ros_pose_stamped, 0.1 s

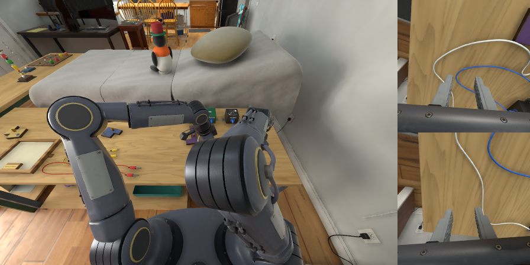R 392 -252 135, 9 -27 -96, 96 28 1, 36. L 424 -56 129, 8 -28 -96, 96 27 0, 35. Base. Head 0 49. Camera 50 0 646, 66 0 -75, 0 -100 0
right_pose: {position: {x: 0.3916, y: -0.2520, z: 0.1351}, orientation: {x: 0.594, y: 0.791, z: -0.083, w: 0.119}}
right_gripper: {position: 0.0356}
left_pose: {position: {x: 0.4237, y: -0.0562, z: 0.1289}, orientation: {x: 0.597, y: 0.788, z: -0.089, w: 0.117}}
left_gripper: {position: 0.0347}
base: {forward: 0.0000, left: 0.0000, turn_left: 0.000}
head: {pan: 0.001, tilt: 0.851}

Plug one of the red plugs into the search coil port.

right_pose: {position: {x: 0.3453, y: -0.2565, z: 0.1376}, orientation: {x: 0.679, y: 0.719, z: -0.102, w: 0.108}}
left_pose: {position: {x: 0.3832, y: -0.0508, z: 0.1303}, orientation: {x: 0.680, y: 0.719, z: -0.101, w: 0.107}}
